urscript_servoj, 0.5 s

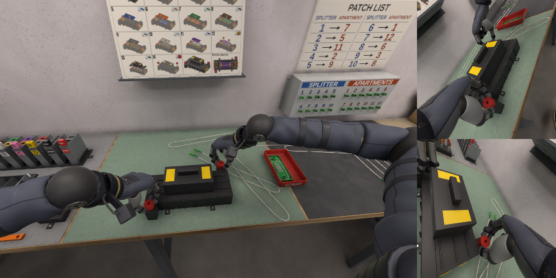R joints 87 66 -92 119 68 -53 31, 507 -219 70, 0 0 -100, 87 48 0, 20, tips 15 30 124, 24 65 125, 6 65 126, -10 40 61, -21 40 55. L joints 83 43 -88 126 62 -61 38, 437 41 70, 0 0 -100, -64 77 0, 20, tips 15 -30 124, 23 -65 125, 6 -64 125, -9 -41 61, -20 -39 56. Torso joints 645. Base. Head -20 39. Camera 131 -29 518, 73 -27 -63, -35 -94 0
servoj([1.5114, 1.1533, -1.6008, 2.0799, 1.1946, -0.9337, 0.5351]) # right
rq_move(203) # right
set_thumb([0.015, 0.030, 0.124]) # right
set_index([0.024, 0.065, 0.125]) # right
set_middle([0.006, 0.065, 0.126]) # right
set_ring([-0.010, 0.040, 0.061]) # right
set_little([-0.021, 0.040, 0.055]) # right
servoj([1.4419, 0.7471, -1.5332, 2.1962, 1.0854, -1.0568, 0.6689]) # left
rq_move(203) # left
set_thumb([0.015, -0.030, 0.124]) # left
set_index([0.023, -0.065, 0.125]) # left
set_middle([0.006, -0.064, 0.125]) # left
set_ring([-0.009, -0.041, 0.061]) # left
set_little([-0.020, -0.039, 0.056]) # left
set_torso([0.645])
set_base([0.000, 0.000, 0.0000])
set_head([-0.3565, 0.6749])

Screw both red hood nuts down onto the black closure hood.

servoj([1.5159, 0.9542, -1.5906, 2.1645, 0.8648, -1.5205, 1.5632]) # right
rq_move(242) # right
set_thumb([0.017, 0.042, 0.121]) # right
set_index([0.023, 0.060, 0.124]) # right
set_middle([0.006, 0.056, 0.123]) # right
set_ring([-0.010, 0.041, 0.057]) # right
set_little([-0.021, 0.041, 0.052]) # right
servoj([1.4355, 0.6999, -1.4806, 1.8973, 1.8191, -1.0540, -0.5998]) # left
rq_move(242) # left
set_thumb([0.016, -0.046, 0.119]) # left
set_index([0.022, -0.055, 0.122]) # left
set_middle([0.006, -0.056, 0.122]) # left
set_ring([-0.010, -0.041, 0.058]) # left
set_little([-0.021, -0.040, 0.052]) # left
set_torso([0.640])
set_base([0.000, 0.000, -0.0005])
